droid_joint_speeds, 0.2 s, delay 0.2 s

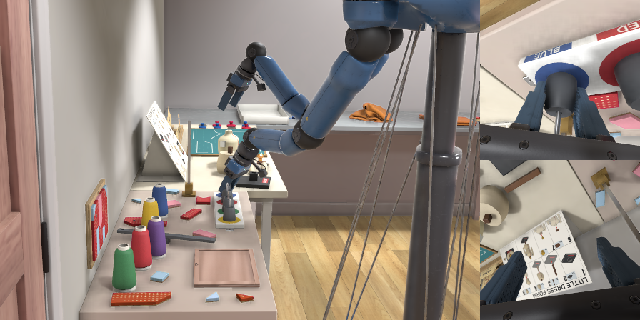R joints 10 32 106 3 -110 -4, 642 -300 324, 48 -4 -88, 7 100 0, 94. L joints -41 33 51 -16 -59 36, 591 -159 42, 47 -9 -88, 19 98 0, 38. Torso joints 732. Base. Camera -121 1815 646, 31 -92 -23, -95 -32 2

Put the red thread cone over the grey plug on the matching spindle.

[0.00, 0.00, 0.01, 0.00, 0.00, 0.00, 0.00, 0.00, -0.03, 0.14, 0.02, -0.11, -0.03, 0.47, 0.000, 0.000, 0.000, 0.00]
